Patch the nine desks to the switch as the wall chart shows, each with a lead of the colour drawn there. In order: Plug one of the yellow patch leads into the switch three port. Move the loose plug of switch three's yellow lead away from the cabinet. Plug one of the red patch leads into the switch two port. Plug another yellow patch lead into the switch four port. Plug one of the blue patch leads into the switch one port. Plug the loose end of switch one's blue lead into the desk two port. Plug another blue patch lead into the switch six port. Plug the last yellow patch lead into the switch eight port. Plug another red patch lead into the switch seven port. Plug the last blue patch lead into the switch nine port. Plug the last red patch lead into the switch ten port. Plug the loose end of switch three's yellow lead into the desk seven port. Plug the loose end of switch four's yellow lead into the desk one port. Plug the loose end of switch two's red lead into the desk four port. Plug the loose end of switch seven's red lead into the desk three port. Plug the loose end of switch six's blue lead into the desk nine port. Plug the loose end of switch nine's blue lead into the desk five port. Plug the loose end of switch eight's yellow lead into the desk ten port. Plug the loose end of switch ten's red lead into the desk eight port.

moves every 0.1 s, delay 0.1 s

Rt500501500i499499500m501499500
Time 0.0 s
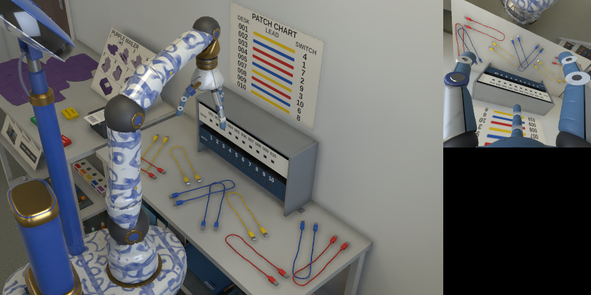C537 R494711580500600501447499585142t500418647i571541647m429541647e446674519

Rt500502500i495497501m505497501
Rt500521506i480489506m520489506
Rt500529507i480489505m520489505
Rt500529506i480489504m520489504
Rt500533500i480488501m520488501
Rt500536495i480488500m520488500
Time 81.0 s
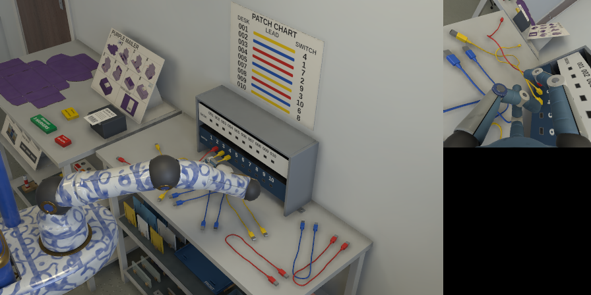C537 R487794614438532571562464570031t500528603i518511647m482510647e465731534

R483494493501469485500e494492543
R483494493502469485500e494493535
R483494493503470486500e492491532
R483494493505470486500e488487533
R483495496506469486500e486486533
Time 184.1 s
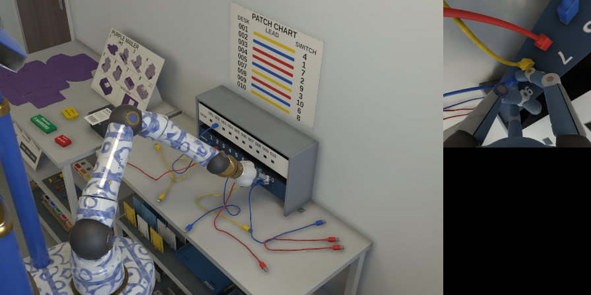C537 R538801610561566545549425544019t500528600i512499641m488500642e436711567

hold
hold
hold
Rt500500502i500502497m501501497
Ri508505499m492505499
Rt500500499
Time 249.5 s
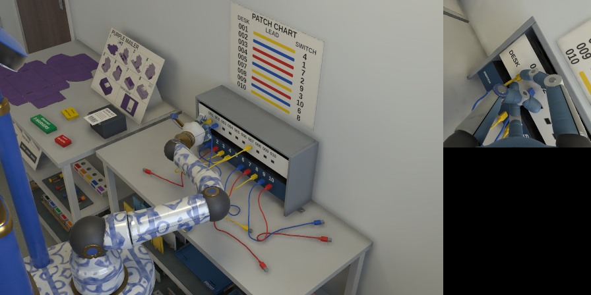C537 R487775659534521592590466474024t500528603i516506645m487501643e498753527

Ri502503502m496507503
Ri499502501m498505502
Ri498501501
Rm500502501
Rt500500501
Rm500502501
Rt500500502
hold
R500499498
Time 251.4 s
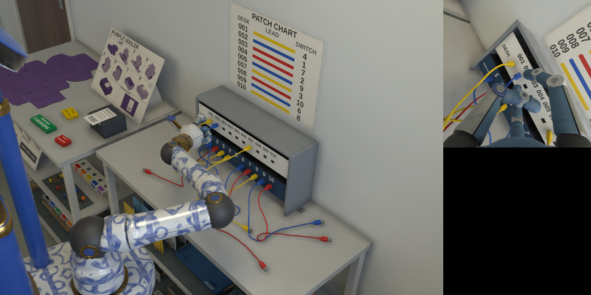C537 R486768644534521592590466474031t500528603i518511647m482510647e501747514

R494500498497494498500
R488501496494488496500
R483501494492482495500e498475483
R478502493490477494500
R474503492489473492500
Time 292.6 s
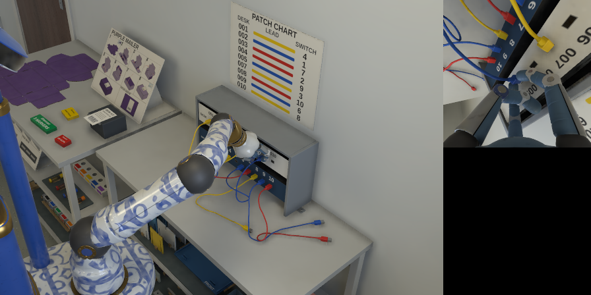C537 R536775607551578537559438552019t500528600i512500642m488499642e488709506

hold
R504501502502500497500
R506502504504500495500
R507502505506499492500
R508502506508499490500
R509501507506499493500
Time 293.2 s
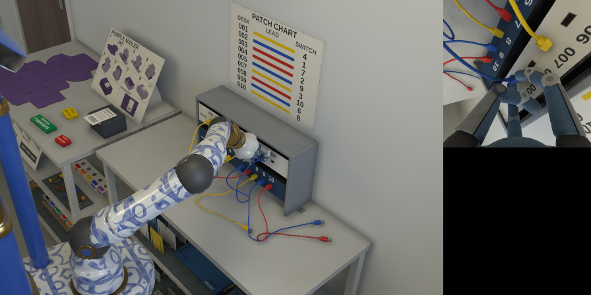C537 R537775608556572541554431548019t500527600i512496640m488495640e488709505

R510501508503500496500
R509501507
R506501505
R503502502
R499503499
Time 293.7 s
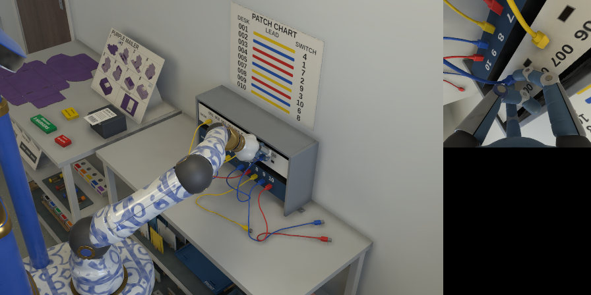C537 R539774610561566545548425545021t500527600i512494639m488492638e487708505

R496504497
R495504496e501501494
hold
R499501499
hold
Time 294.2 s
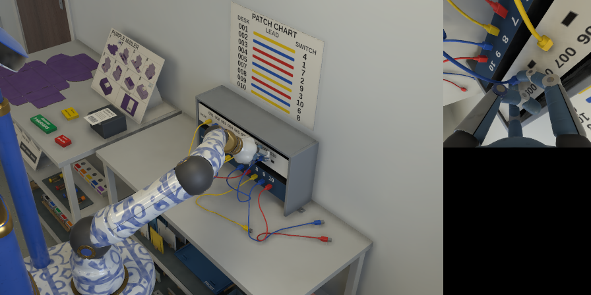C537 R537775608561565545548424544019t500527600i512501642m488499641e487708504

R499501500
Ri486498493m514500493
Ri508504499m492504499
hold
R500500500i509503498m492504498
Rt500501501i510505500m491506500
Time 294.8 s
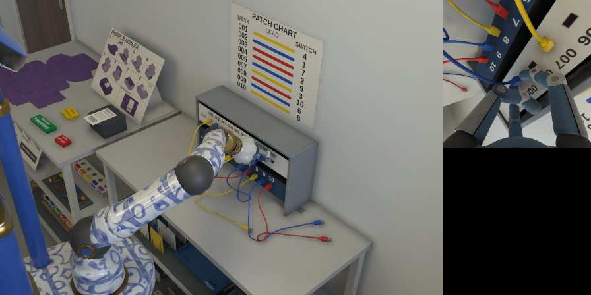C537 R537775608561565545548424544026t500528600i517504641m483502641e487708503

Ri503505503m497506503
Rt500501502i498504504m502504504
Ri494502503m506502503
Rt500500501i488502502m503501503
Ri487504501m503502503
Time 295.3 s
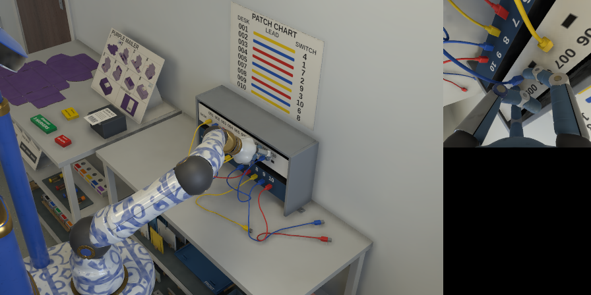C537 R537775608561565545548424544031t500529602i519507644m481508644e487708503

Ri487505501m503503503
Ri496508503m502504503
Ri504509503m500507503
Ri512510503m499508502
R499495499i510506501m497510501
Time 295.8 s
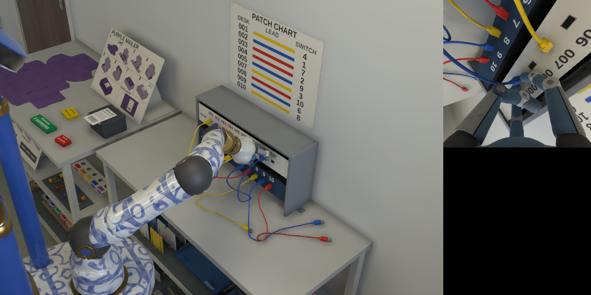C537 R536775608561565545548424544025t500528602i511509646m484508647e487708503

R493487495
R488481485i505499500m496499499
R485479471
R492488458500500501500i499497500m500495499e482482463
R501499462m501499500e490493467
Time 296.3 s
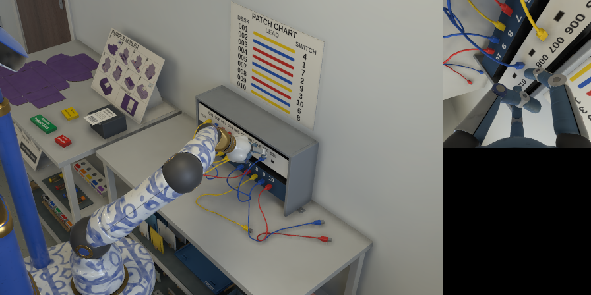C537 R531767599561565545548424544034t500529602i520511646m480510646e481700496

R504503481i498500500
Rm501500500
hold
R500500499
hold
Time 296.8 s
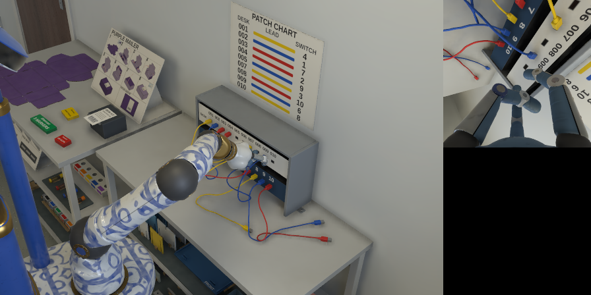C537 R532768591561566545549425544032t500529602i519510647m481510646e479699488

hold
R517508469499501501500
R534516440499502502500e495506459
R541518436500503502500e498512459
R540518450499503502500e502514471
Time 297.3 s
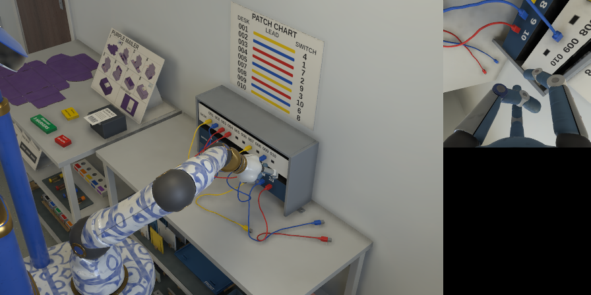C537 R542772575560567543551426544032t500528602i519510647m481510646e478699479

R542521466498504502500e510518486
R544527478499505503500e519524498
R544534497499506504500e528530513
R541538515499506505500e534535527
R538539526499506505500e533538537
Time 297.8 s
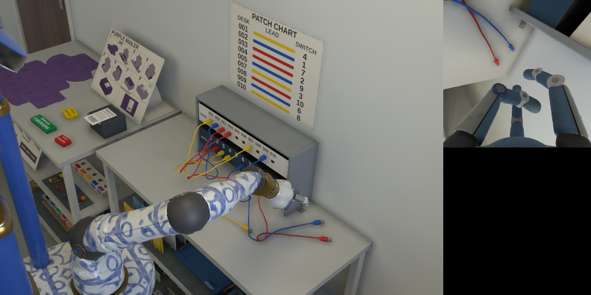C537 R564787564559572537559430541032t500528602i519510646m481510646e485711474

R535539529499506504500e529539541
R529536527499505503500e523538538
R523534522499504502500
R514529514499503501500
R507523507500502500500
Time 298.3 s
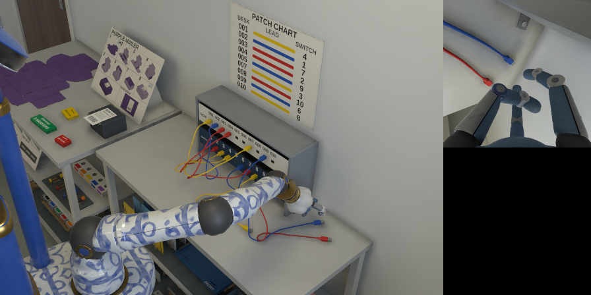C537 R580807576556577531567436537032t500529602i519510646m481510646e499731493

R502513503
hold
hold
hold
hold
hold
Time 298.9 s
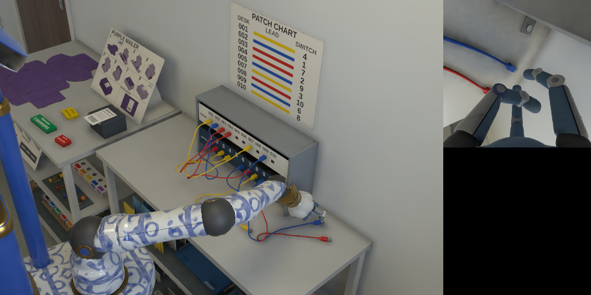C537 R581812577557577530568436536032t500529602i519510646m481510646e501736496

R498505501
R497511501
R497515502
R497517501
R498514500
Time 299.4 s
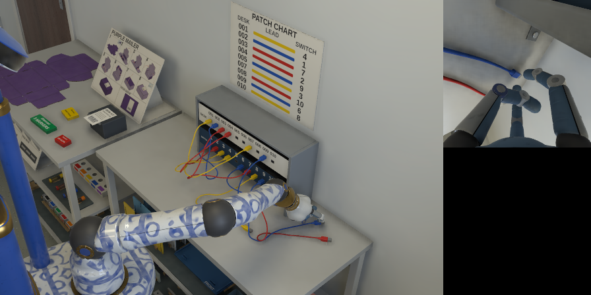C537 R580817578557576530567436536032t500528602i519510646m481510646e501737497

R499508500
R500503500
hold
hold
hold
Ri494497501m506497501
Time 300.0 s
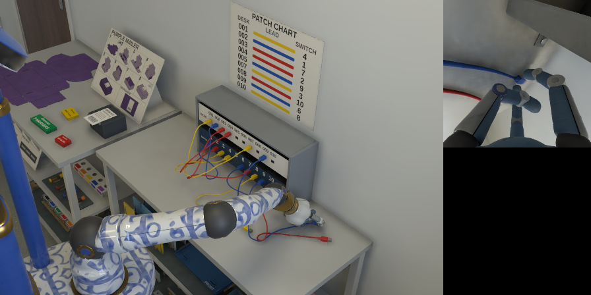C537 R580820578557576530568436536032t500528602i519510646m481510646e501739498

Ri487493493m513493493
Ri487493493m513493493
Ri487493492m513493492
Ri486495492m514495492
Ri485498492
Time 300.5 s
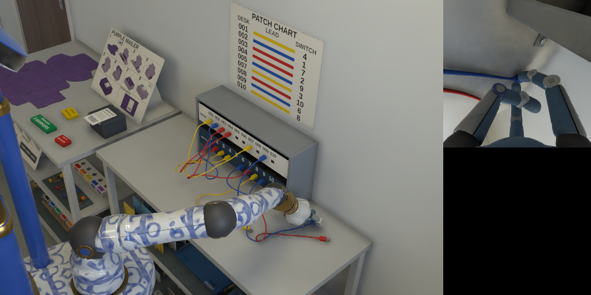C537 R580820578557576530567435536020t500529602i512503643m487505644e501739497

Rm514497492
Rt500499498i486500493
Rt500499497m514496492
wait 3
Ri506504499m494504499
Rt500500501
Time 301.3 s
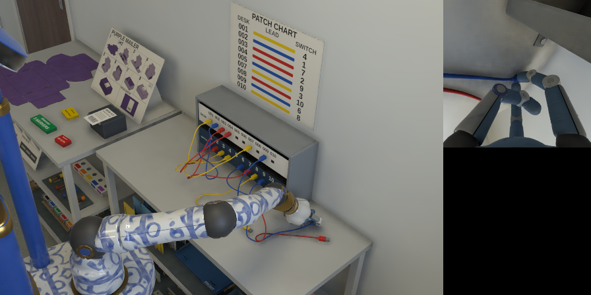C537 R580820578557576530567436536019t500527599i511503642m487505644e501739497

Rt500501502i506503499m494503499
Rt500501502i507504499m492504500
Ri505505503m497503502
Rt500499498i501503503m501501502
Ri497501502m504500502
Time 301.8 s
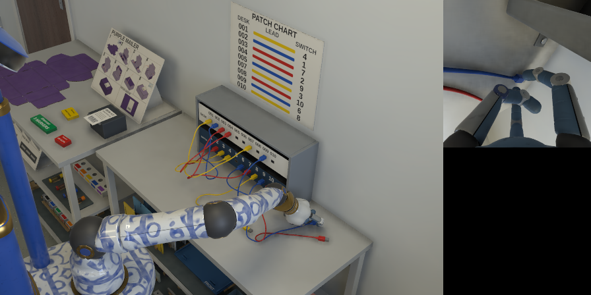C537 R580820578557576530568436536033t500528602i520509642m479510643e501739497

Ri497500502m503500502
Ri499500502m501500502
Ri501501503
hold
Rt500501501
R499500500500499500500t500501501
R499500499500496500500t500501502
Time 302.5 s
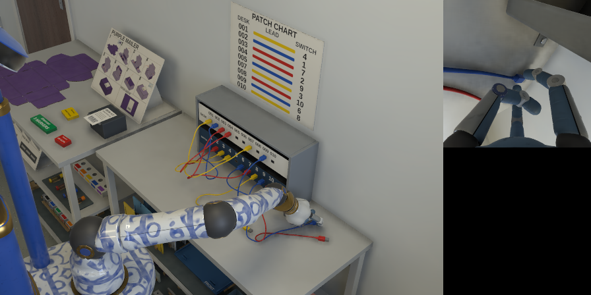C537 R580820578557576530567436536031t500528600i518510647m482510646e501739497

R498500498500492500500t500500502
R498500498500490500500t500500502e501505489
R498500499500490500500
R499500499500494500500
hold
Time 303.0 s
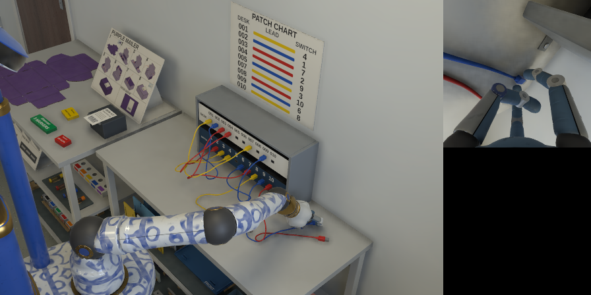C537 R579821578552577538562436546031t500528603i518510647m482510646e502740493

hold
hold
Ri494496501m506497501
Ri487493493m513493493
Ri487493493m513493493
Ri487493493m513493493
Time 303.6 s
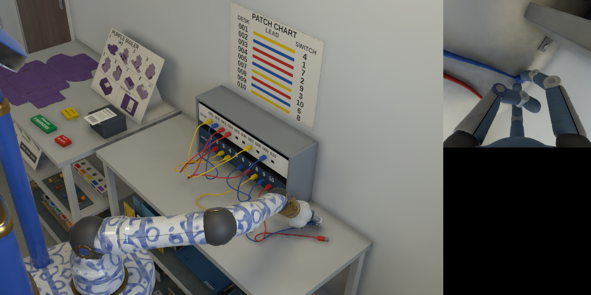C537 R578821578551577539561436546023t500528603i513506645m487507645e502741493

Ri486496492m514494492
Ri484499492m514496492
hold
hold
hold
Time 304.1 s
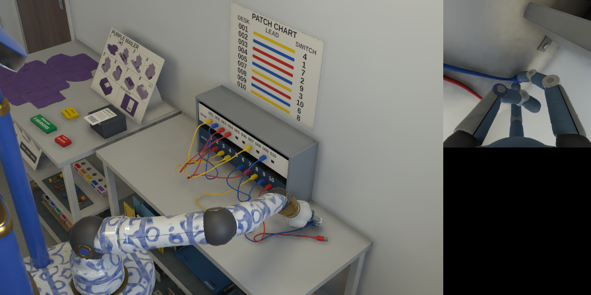C537 R578820578552577539561436546020t500528603i511503643m487505644e502740493

hold
hold
R499497499
R499494497
R498494495
R497497494
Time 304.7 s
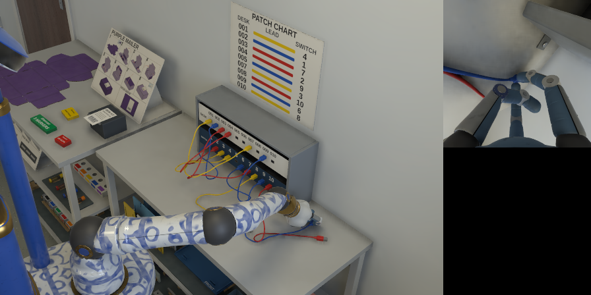C537 R578819577552577538561436546019t500528603i510502642m487505644e501739492

R497501494
R498503494
R499504496
R499505498
hold
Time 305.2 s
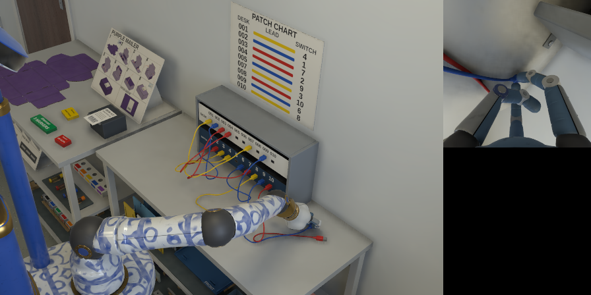C537 R577820574552576539561436546019t500528603i510503642m487505644e501738490

hold
hold
Rt500499497i506504499m494503499
Rt500500498
Ri506503499m494503499
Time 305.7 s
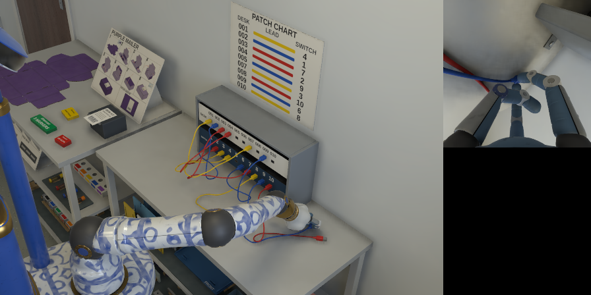C537 R577820574552576539561436546022t500528601i511505641m485507643e501739489

Ri507503499m492504500
Rt500500501i506504503m498502502
Rt500500502i502503504m501501503
Ri498501503m504499502
Ri498500502m503499502
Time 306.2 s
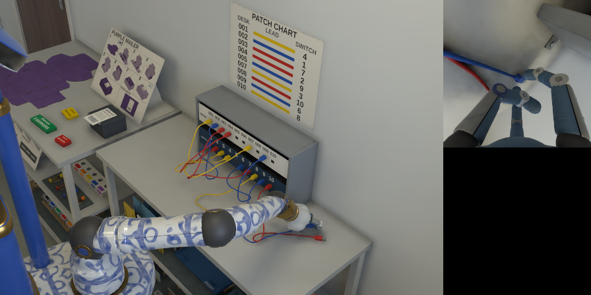C537 R577821574552577538561436546033t500528602i519510644m480511645e501739489

Ri500501502
Ri501501502
hold
hold
R499500501500505500500
R498501502500510500500
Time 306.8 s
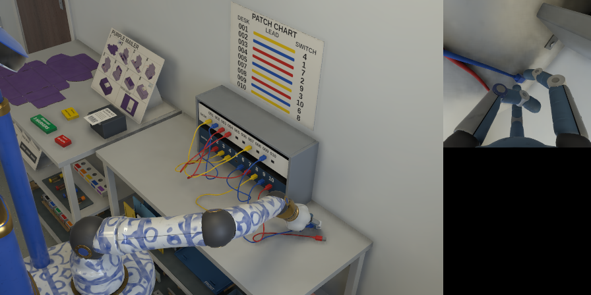C537 R577821574552577538562436545031t500528603i519511646m482510647e501739489

R498501503500512500500
R498500503500512500500
R498501502500513500500e501501511
R498501502500512500500
R499501501500507500500
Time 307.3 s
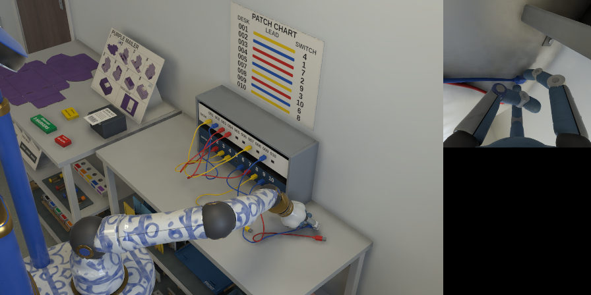C537 R576821575559576526570435530031t500528603i518511646m482510647e501737495

hold
hold
Ri494496501m506497501
Ri487492493m513493493
R500499500i487492493m513493493
Ri487493493m513493493
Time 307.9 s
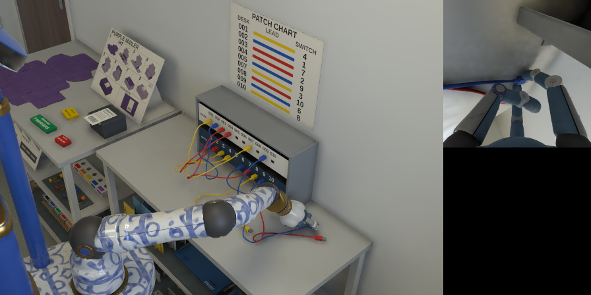C537 R576821575560576523571435527024t500528602i514508646m486508646e501738497

Ri486496492m514495492
Ri485498492m515497492
Ri485499492m515498492
hold
Rt500500497
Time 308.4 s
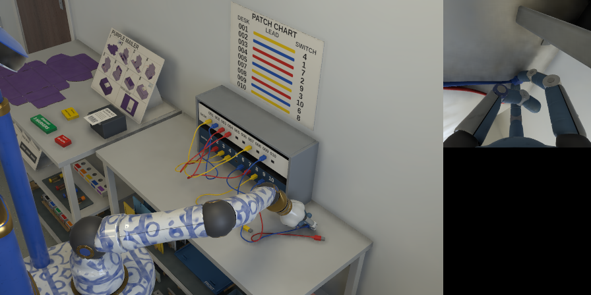C537 R576821575560576523571435527020t500528603i512503643m488504644e501737497

hold
hold
hold
R498490495
R496479489499500502500
R495474476498500506500e493481480
